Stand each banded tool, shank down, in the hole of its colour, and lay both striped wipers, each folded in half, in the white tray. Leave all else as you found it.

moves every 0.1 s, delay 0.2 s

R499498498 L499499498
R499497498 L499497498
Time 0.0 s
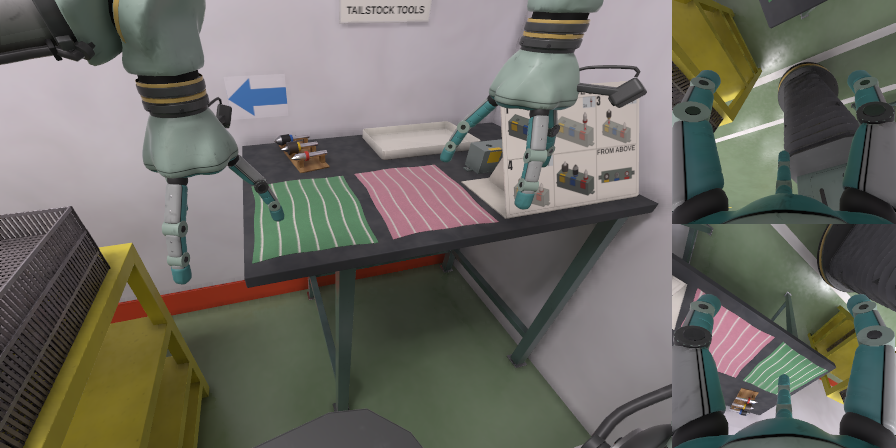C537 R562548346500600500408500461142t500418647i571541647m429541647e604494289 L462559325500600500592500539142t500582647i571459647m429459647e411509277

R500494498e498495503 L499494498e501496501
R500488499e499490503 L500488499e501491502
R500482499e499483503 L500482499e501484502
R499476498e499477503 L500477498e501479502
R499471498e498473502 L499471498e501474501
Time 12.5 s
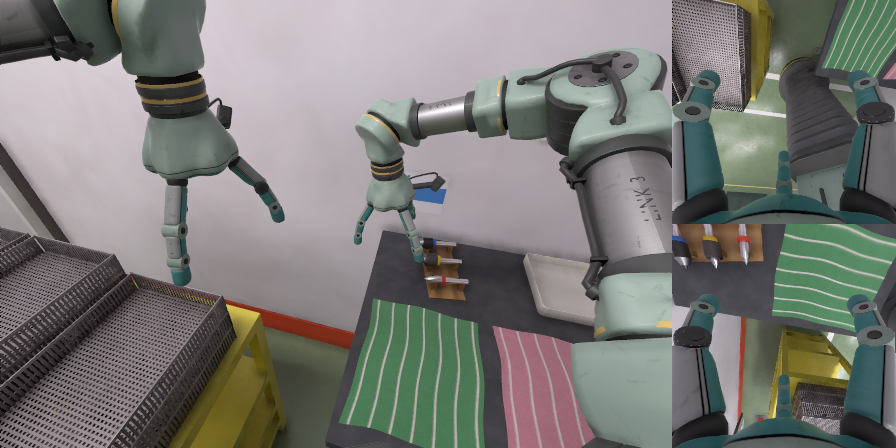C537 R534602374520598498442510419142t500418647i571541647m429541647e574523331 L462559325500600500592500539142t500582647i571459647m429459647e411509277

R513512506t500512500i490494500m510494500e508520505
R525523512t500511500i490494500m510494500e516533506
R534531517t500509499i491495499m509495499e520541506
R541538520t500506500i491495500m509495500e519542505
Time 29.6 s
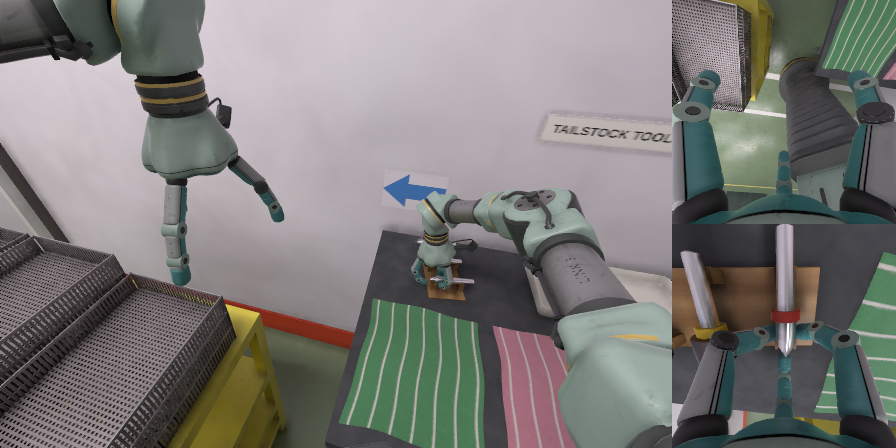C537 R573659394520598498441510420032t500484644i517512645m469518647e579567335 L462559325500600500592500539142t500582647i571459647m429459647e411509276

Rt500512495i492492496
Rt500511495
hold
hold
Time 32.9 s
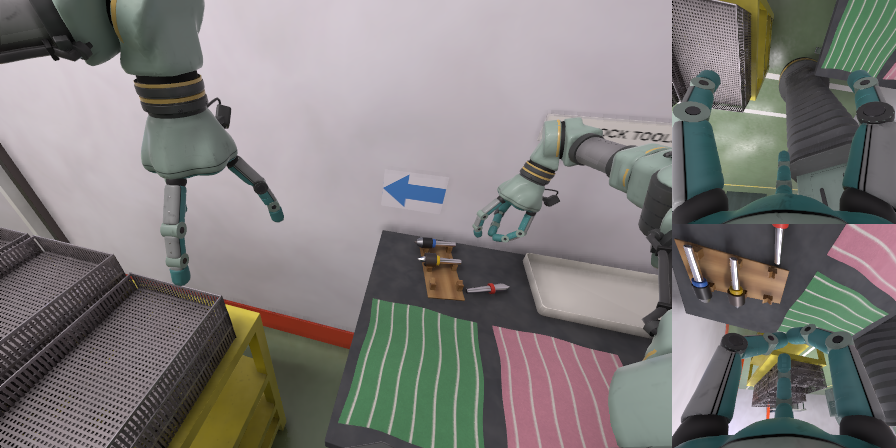C537 R595611386467594493468482407018t500497640i510506641m469518647e608548319 L462559325500600500592500539142t500582647i571459647m429459647e410509277

hold
hold
hold
hold
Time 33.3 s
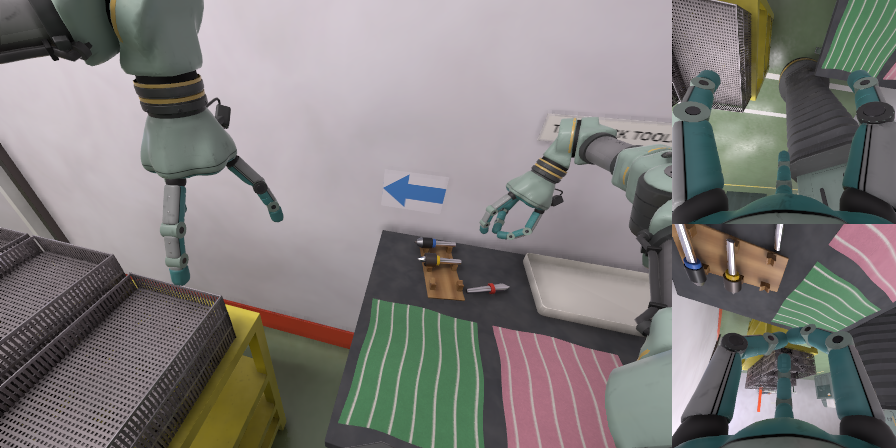C537 R596609385459591491475479406018t500497640i510506641m469518647e606548320 L462559325500600500592500539142t500582647i571459647m429459647e410509276

hold
hold
R498499497
R498499496
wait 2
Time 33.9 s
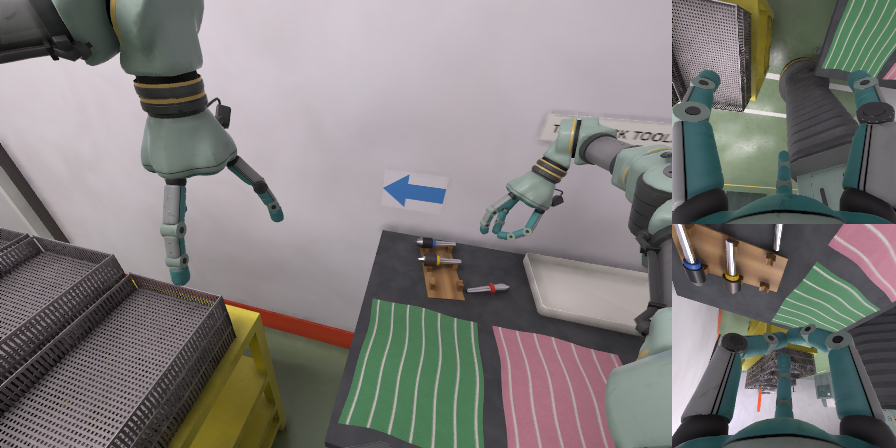C537 R596609385459591491475479406018t500497640i510506641m469518647e606549320 L462559325500600500592500539142t500582647i571459647m429459647e410509276

hold
R498500498502496500500t500483506i513507506m508495500
R497503498505491500500t500475507i520512506m500499500
R496506499508484499500t500465506i525515505m492505500
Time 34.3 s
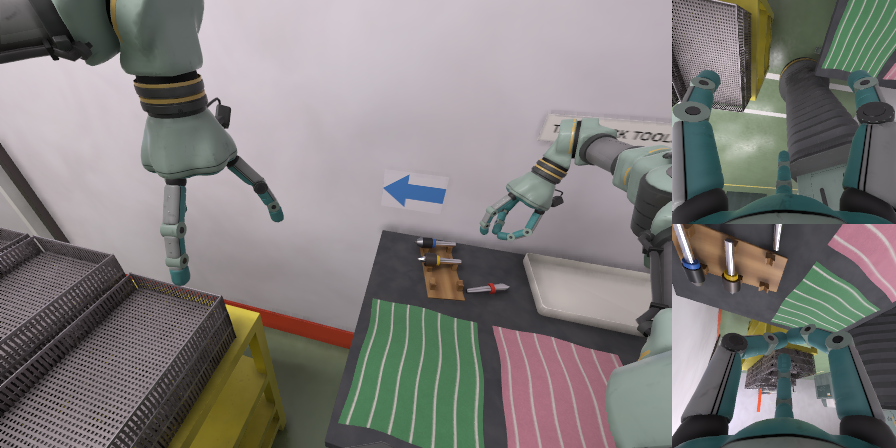C537 R596609384459591491475479406018t500496640i510506641m470518647e607549320 L462559325500600500592500539142t500582647i571459647m429459647e410509277

R496509499511479499500t500474502i518511501m489506500
R496510499514474498500m492505500
R496512499516471498500
R496512499517469498500
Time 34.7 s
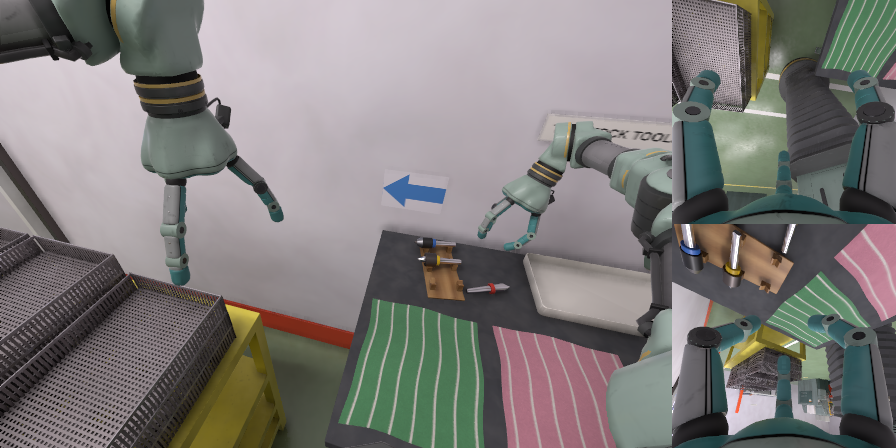C537 R595612385461592492492488401066t500459647i535521647m464521647e607549320 L462559325500600500592500539142t500582647i571459647m429459647e410509276

R496513500517468498500i501500500
R496513500517468498500
R495513500517467498500
R495513500517467498500
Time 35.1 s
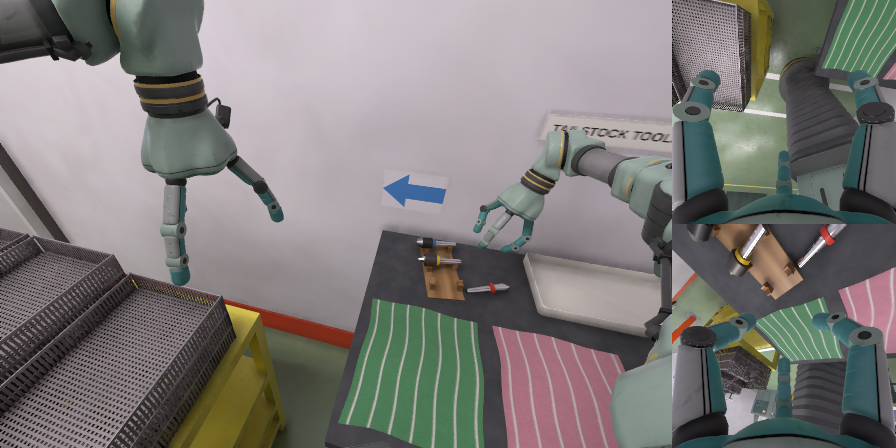C537 R594616386466594496527506404071t500456647i538522647m462522647e610551317 L462559325500600500592500539142t500582647i571459647m429459647e410509277

R496513500516467498500
R496514500516467498500
R496513500515467498500
R496514500514466497500
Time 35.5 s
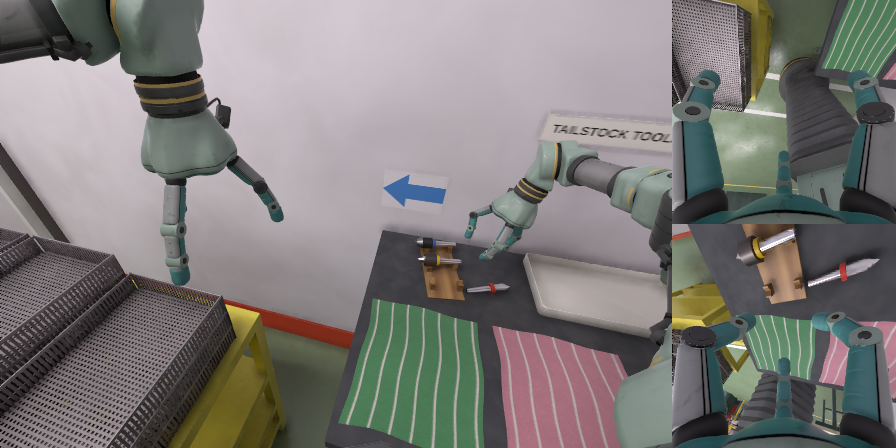C537 R593621387468595501561522424071t500456647i538522647m462522647e612553316 L462559325500600500592500539142t500582647i571459647m429459647e410509277

R495514500513466497500
R495515501511466496500e490504509
R495515501510465496500e489504511
R495515502509465495500e486504513
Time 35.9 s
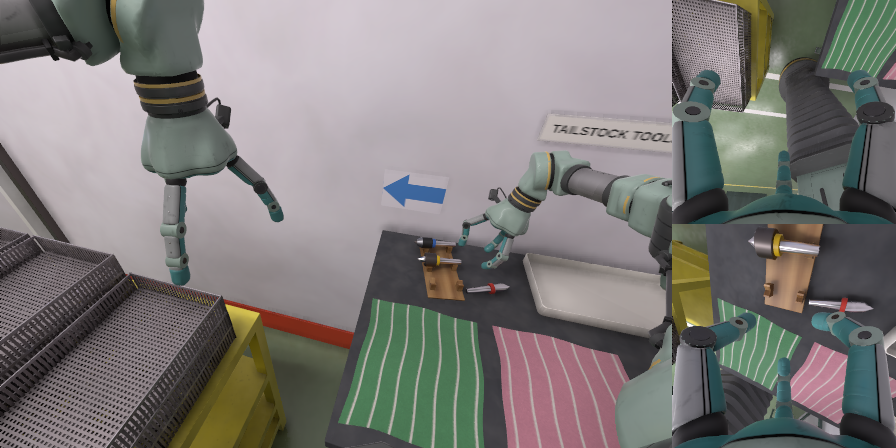C537 R592627387470595504586529457071t500456647i538522647m462522647e612555315 L462559325500600500592500539142t500582647i571459647m429459647e410509277

R495515501508465494500e485506513
R495515501507465493500e484506514
R495514501506464493500
R495515501506464493500
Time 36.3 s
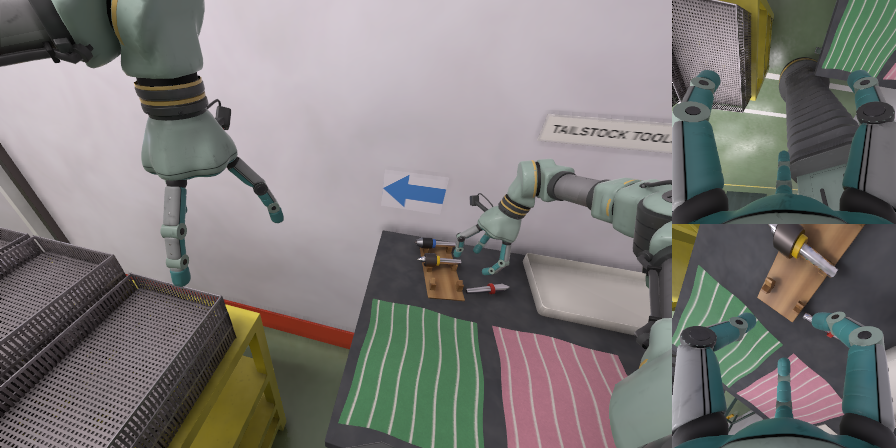C537 R590633389474597503597526497071t500456647i538522647m462522647e609556318 L462559325500600500592500539142t500582647i571459647m429459647e410509277

R495514501506464492500
R495514501506465492500
R495514501506465492500
R495514501505467493500
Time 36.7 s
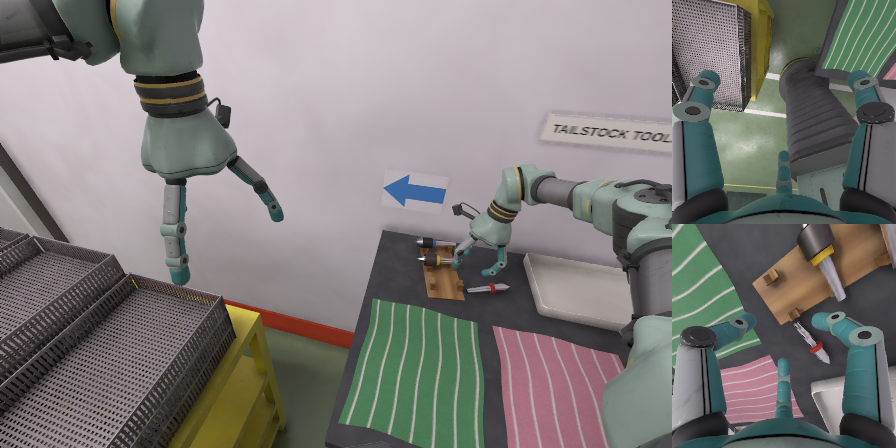C537 R589638389482598500591516538071t500456647i538522647m462522647e605557321 L462559325500600500592500539142t500582647i571459647m429459647e411509276

R495513500504471494500
R496510500503477495500
R497507499503482496500
R498503499502489497500
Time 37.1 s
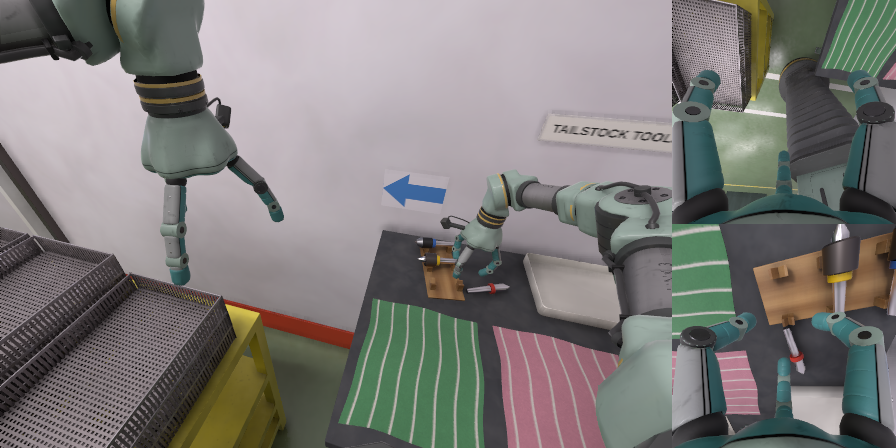C537 R588643390490600500572507569071t500456647i538522647m462522647e602559324 L462559325500600500592500539142t500582647i571459647m429459647e411509276

hold
hold
hold
hold
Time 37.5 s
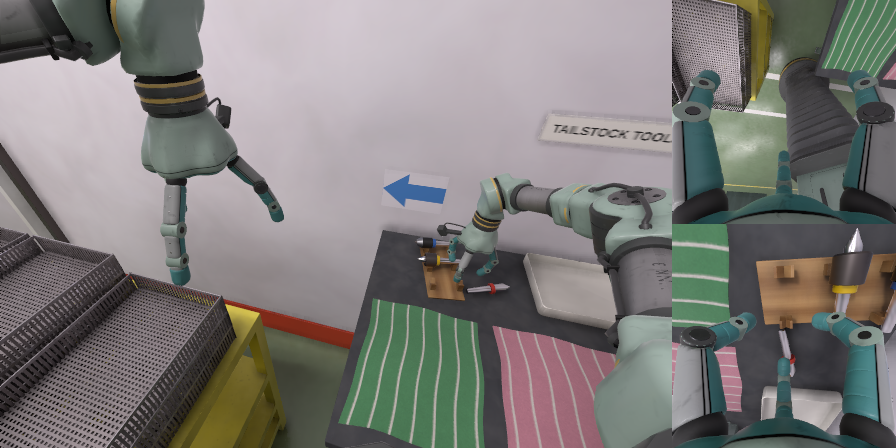C537 R588645391493600501563503578071t500456647i538522647m462522647e601559324 L462559325500600500592500539142t500582647i571459647m429459647e411509276

hold
hold
R500497499
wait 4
B495495503
B488486508
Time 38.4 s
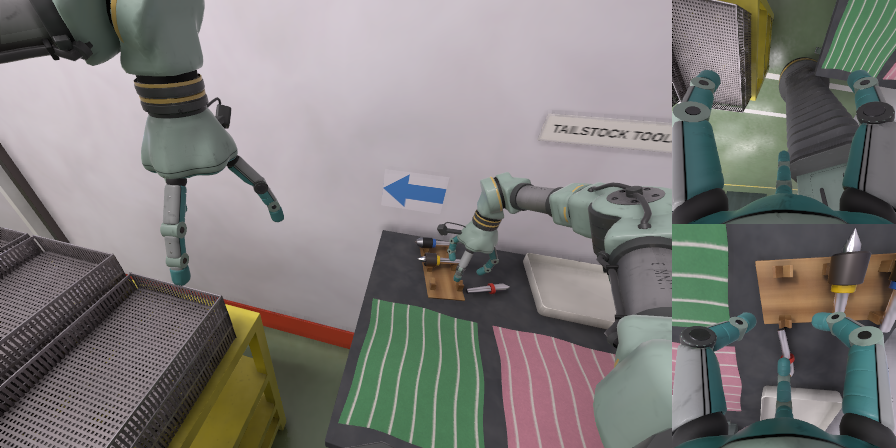C537 R588645391493600501563503578071t500456647i538522647m462522647e601559324 L462559325500600500592500539142t500582647i571459647m429459647e411509276

B479475514
B471466519
B464459524
B460453527
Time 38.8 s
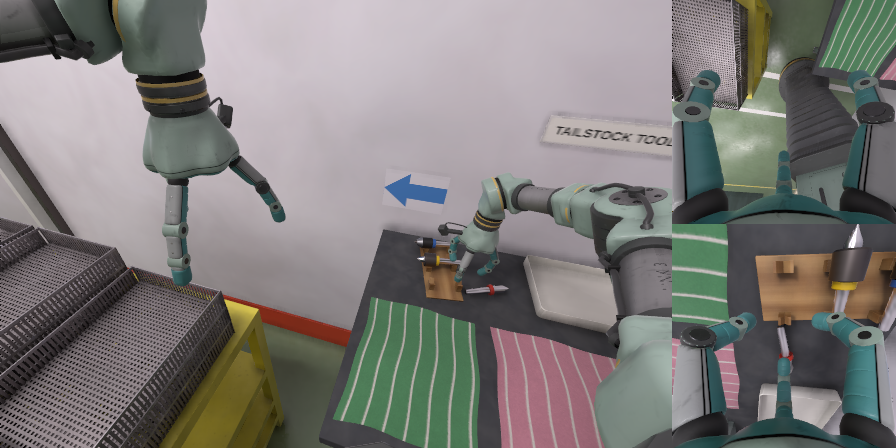C537 R590644390494600501563503578071t500456647i538522647m462522647e603559323 L463559324501600500592500539142t500582647i571459647m429459647e412509277

B457450528
B457449529
B459452528
B463456526
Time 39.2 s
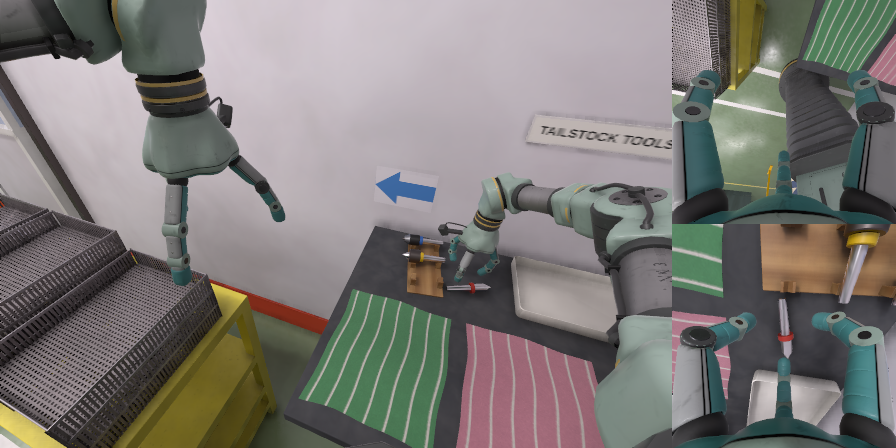C537 R588645391493600501563503578071t500456647i538522647m462522647e599559325 L462559325500600500592500539142t500582647i571459647m429459647e408509279

B467462522
B474470517
B482480511
B492490506
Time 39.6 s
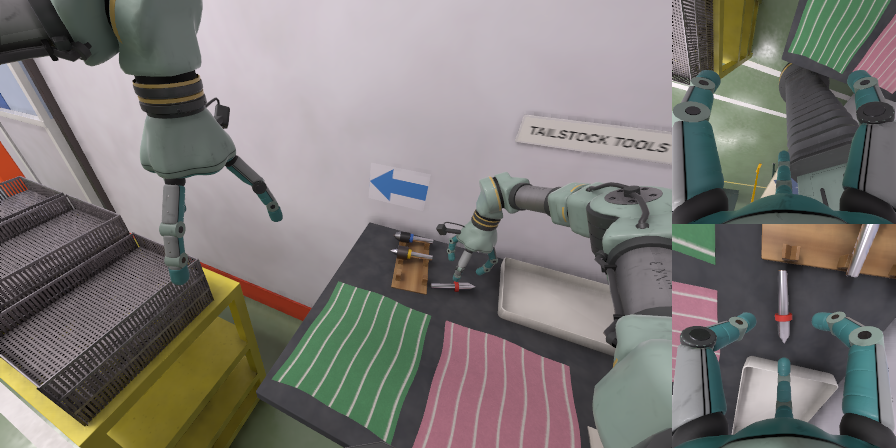C537 R587645391493600501563504578071t500456647i538522647m462522647e598560325 L461559325500600500592500539142t500582647i571459647m429459647e407509278

hold
hold
hold
hold
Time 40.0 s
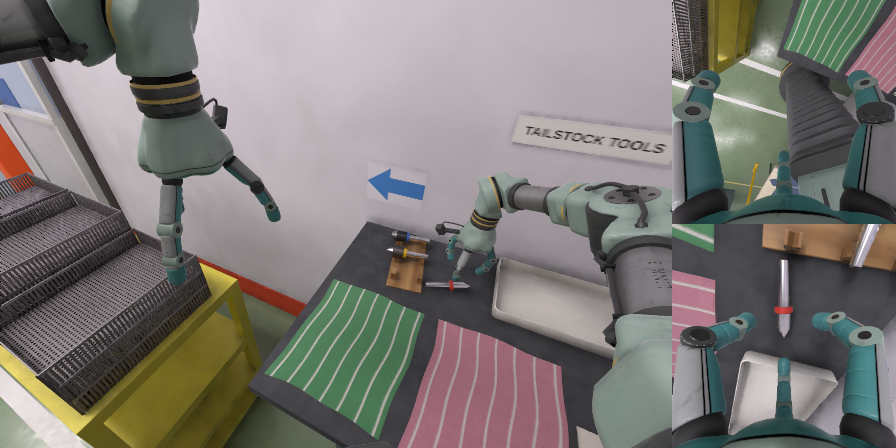C537 R587645392493600501563503578071t500456647i538522647m462522647e599559325 L460559325500600500592500539142t500582647i571459647m429459647e409509277

hold
hold
hold
hold
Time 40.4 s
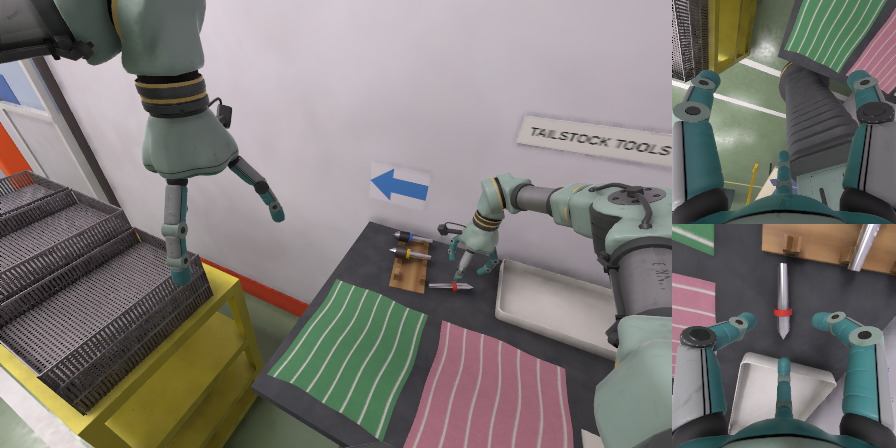C537 R588645391493600501563503578071t500456647i538522647m462522647e601559324 L462559325500600500592500539142t500582647i571459647m429459647e411509276

hold
R502505498t500505500i496497500m505497500 L498499499
R508512496
R513522495t500505500i495498500 L502498497
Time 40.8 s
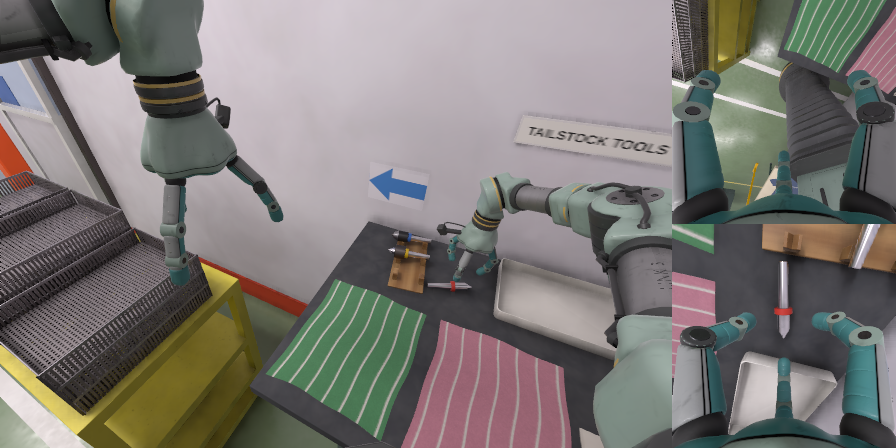C537 R588645391493600501563503578071t500456647i538522647m462522647e601559324 L462559325500600500592500539142t500582647i571459647m429459647e411509276

R514527495t500501500i499500500
R510529496t500506498i493496498m507496498
R506527498t500503500i497498500m502499500
R501524498t500506499i492496498m508496498
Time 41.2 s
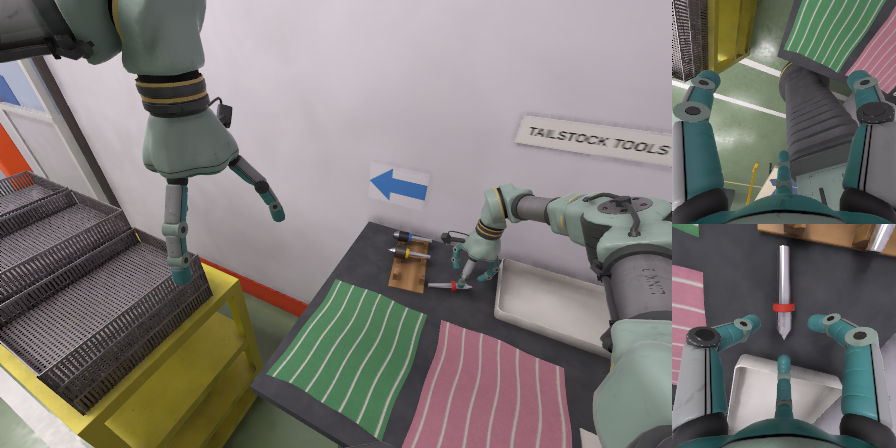C537 R592652390493600501563504578061t500462647i534520647m467519647e600563325 L462559325500600500592500539142t500582647i571459647m429459647e411509277

R500520498t500499501i501501501m499501501
R499513498
hold
Rm498501500
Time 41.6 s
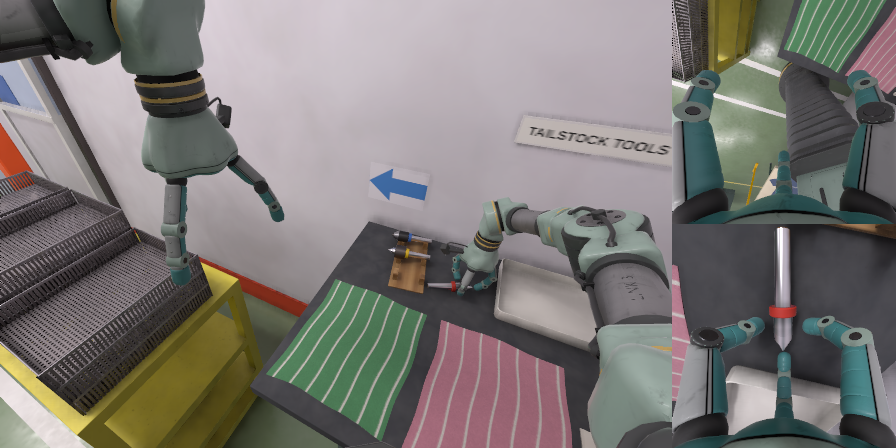C537 R593661390493600501563504578051t500466646i529517646m472517646e598569326 L462559325500600500592500539142t500582647i571459647m429459647e411509276

hold
R499498497
hold
hold
R498498498
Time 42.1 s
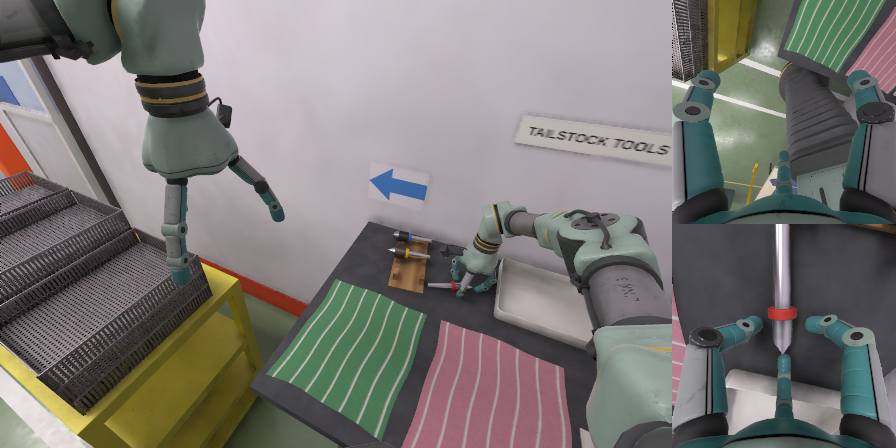C537 R593662390493600501563503578056t500464647i531518647m469518647e597571326 L462559325500600500592500539142t500582647i571459647m429459647e411509277

R497499498
hold
hold
hold
Rt500510500i493496500
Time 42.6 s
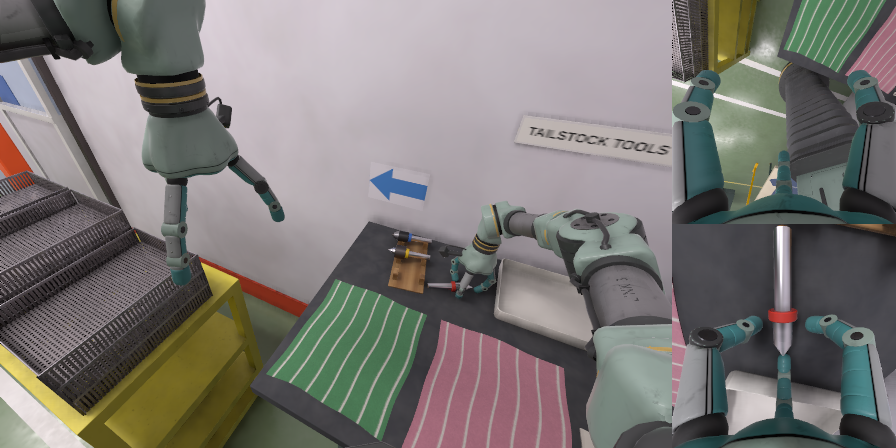C537 R593663390493600501563503578056t500464647i531518647m469518647e597571326 L462559325500600500592500539142t500582647i571459647m429459647e411509276

Rt500507502i496497502
Rt500514498i490494497
Rt500515496i490494497
Rt500516495i490494496
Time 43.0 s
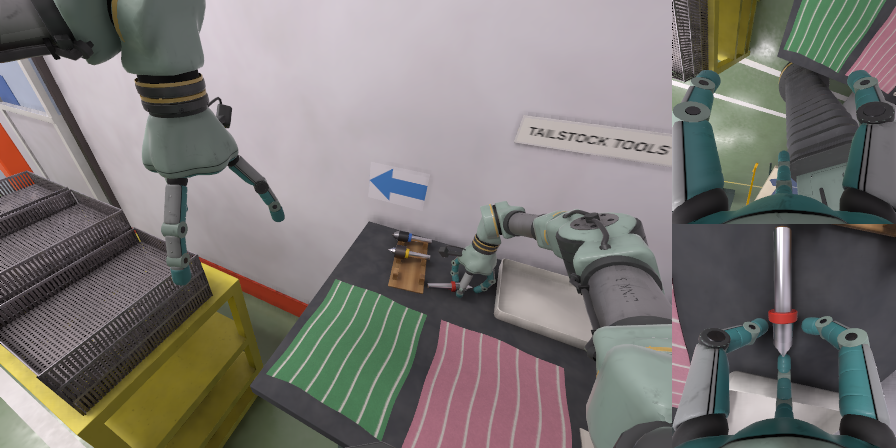C537 R592663390493600501563503578048t500471648i527516648m469518647e597571326 L462559325500600500592500539142t500582647i571459647m429459647e411509276

Rt500513495i490494495
Rt500513495i490494495
Rt500512495
Rt500512496
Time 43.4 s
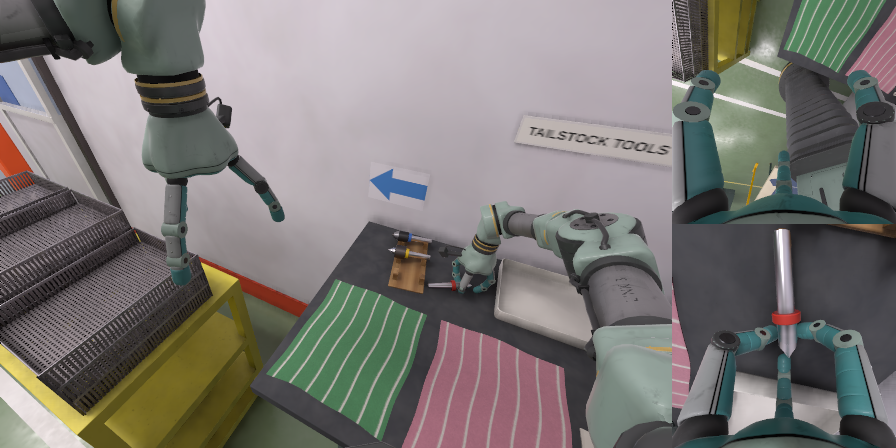C537 R592663390493600501563503578033t500486644i519513645m469518647e597571326 L462559325500600500592500539142t500582647i571459647m429459647e411509276

R499497498t500512495
Rt500513494
Rt500511494
hold
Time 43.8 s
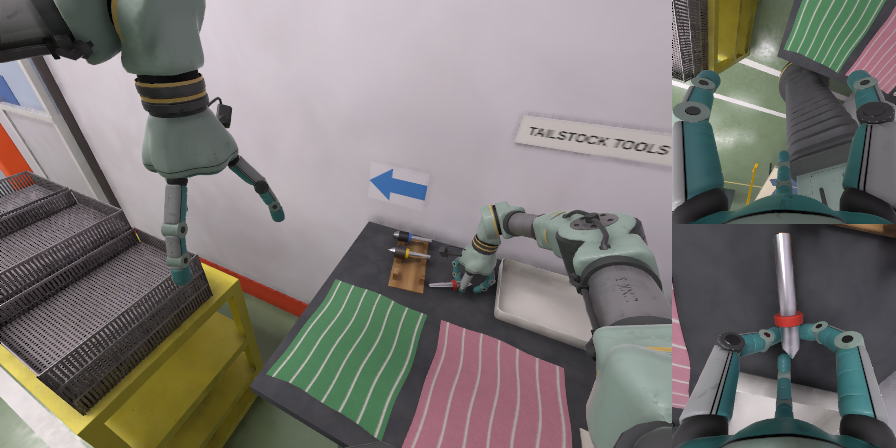C537 R592663390493600501563503578031t500490644i519516645m469518647e597571326 L462559325500600500592500539142t500582647i571459647m429459647e411509276

hold
hold
hold
R500497497
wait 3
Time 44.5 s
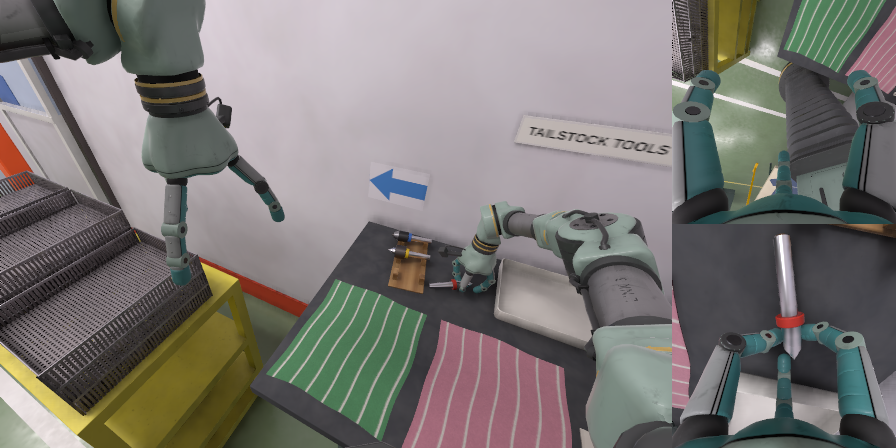C537 R592663390493600501563503578031t500492643i519517645m469518647e596571326 L462559325500600500592500539142t500582647i571459647m429459647e411509276

Rt500494499i506503500
Ri505503499
Rt500494499
Rt500493499i506503499
Rt500489502i509503501
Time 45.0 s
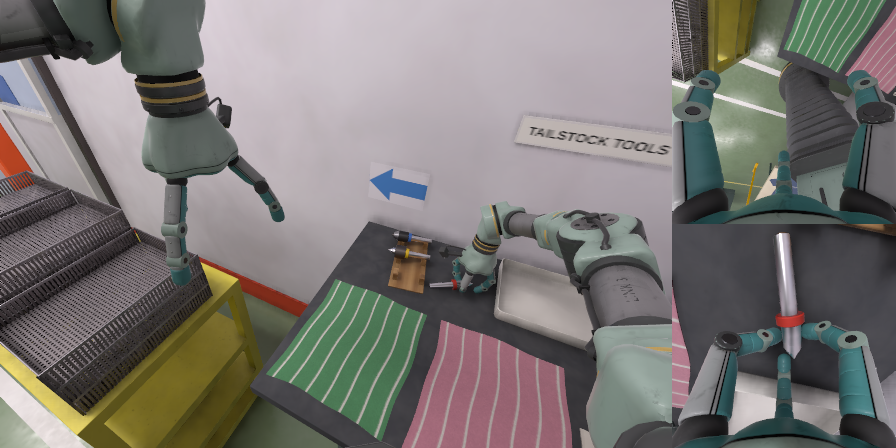C537 R593663390493600501563503578036t500488642i523519645m469518647e597571326 L462559325500600500592500539142t500582647i571459647m429459647e411509276

Rt500487504i509501502
Rt500487504i505499502
Rt500491502i501498501
Rt500495501
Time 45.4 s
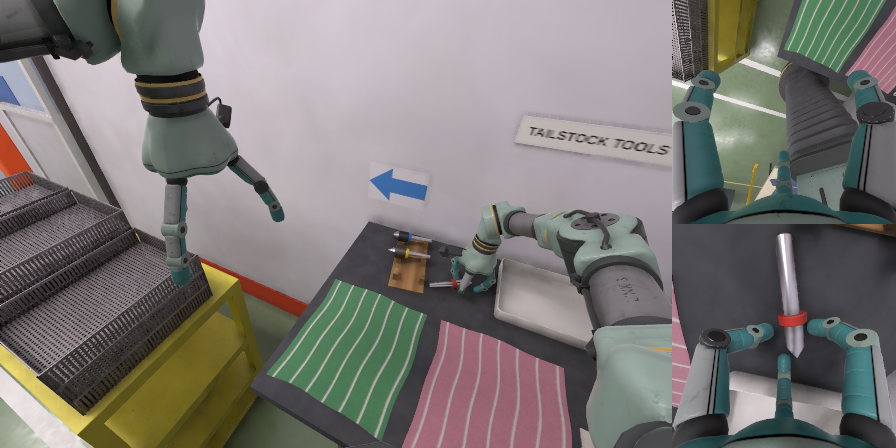C537 R593662390493600501563503578049t500476644i531522645m469518647e597571326 L462559325500600500592500539142t500582647i571459647m429459647e411509276

hold
Rt500499501i500499500
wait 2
R500497499500498500500
R501497501500496500500
R501496502500493500500
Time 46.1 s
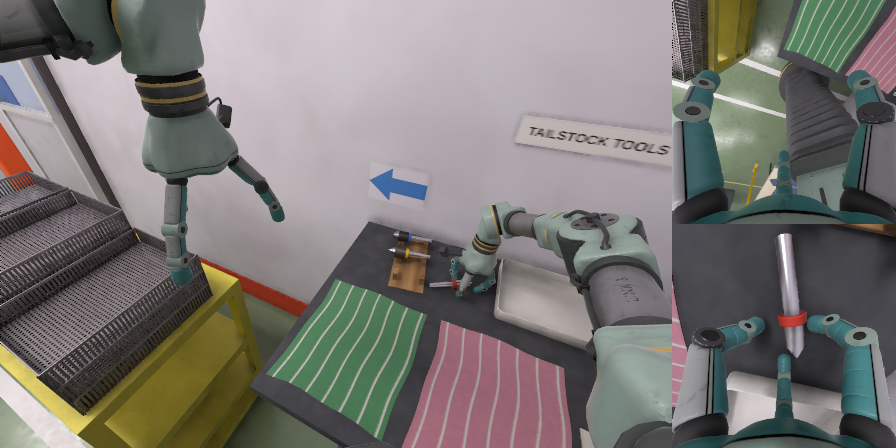C537 R593663390493600501563503578055t500467647i533519646m469518647e597571326 L462559325500600500592500539142t500582647i571459647m429459647e411509276

R501496503500492500500
R501496503500492500500
R502497502500493500500
R501497501
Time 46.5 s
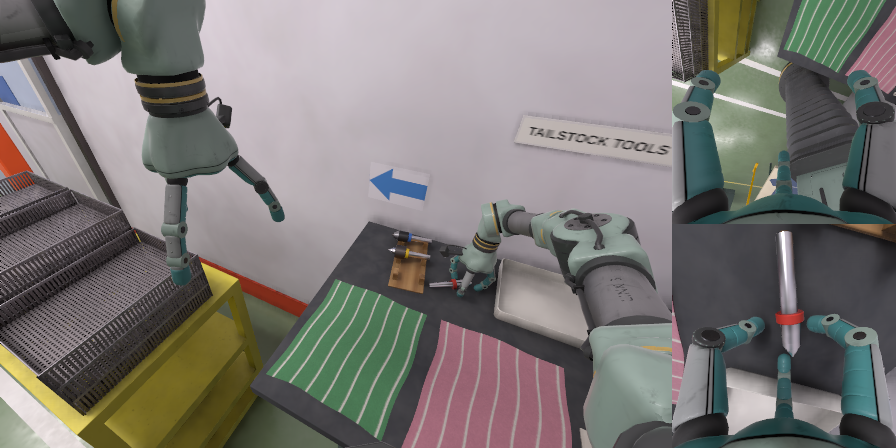C537 R593662391493600500558504581055t500467647i533519646m469518647e595572327 L462559325500600500592500539142t500582647i571459647m429459647e411509276

hold
hold
hold
R499498497t500509500i494496500
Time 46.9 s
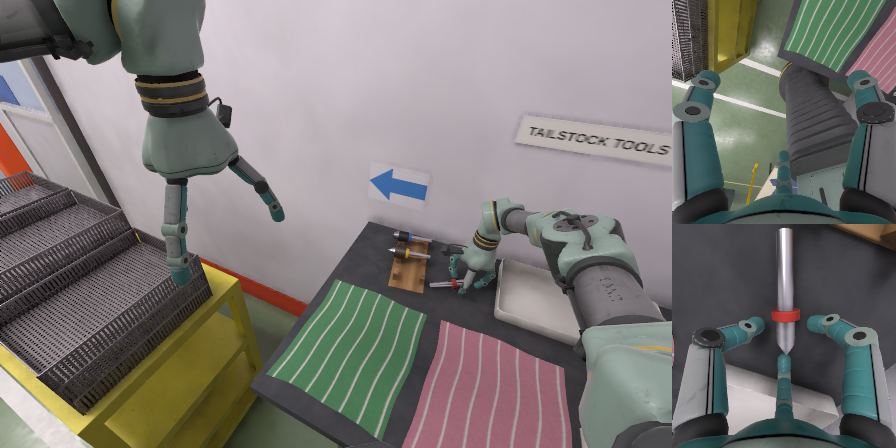C537 R594662393493600500553504585055t500467647i533519646m469518647e592573328 L462559325500600500592500539142t500582647i571459647m429459647e411509276

Rt500507502i496497502
Rt500514497i490494497
Rt500515495i490494497
Rt500516494i490494496
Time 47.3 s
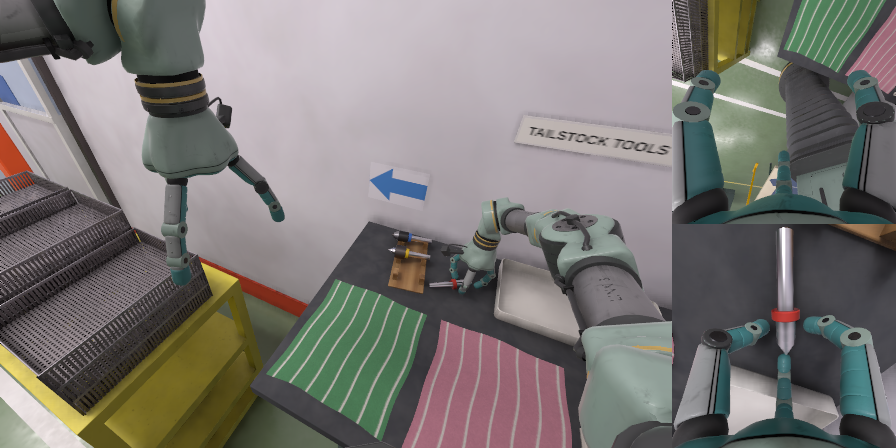C537 R594662393493600500553504585048t500474648i529517647m469518647e592573328 L462559325500600500592500539142t500582647i571459647m429459647e411509276

Rt500513496i490494496
Rt500511496i490494495
Rt500511496
Rt500512496
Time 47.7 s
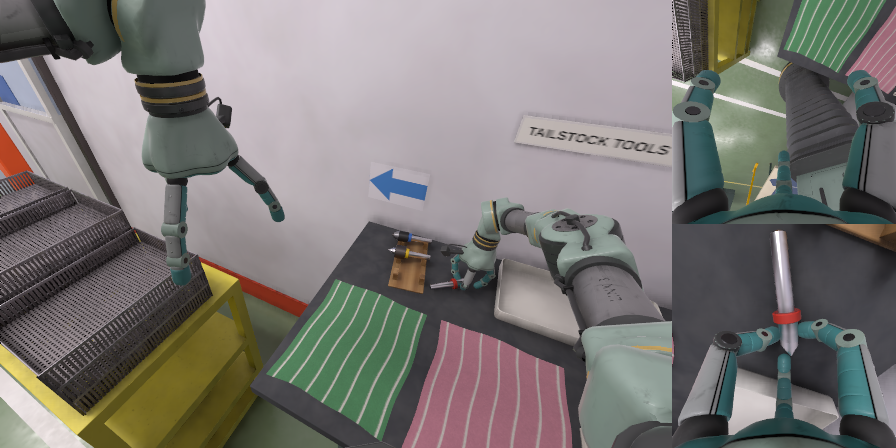C537 R594662393493600500553504585033t500488644i521513644m469518647e592573328 L462559325500600500592500539142t500582647i571459647m429459647e411509276

hold
Rt500509496i490491495
Ri489490495
hold
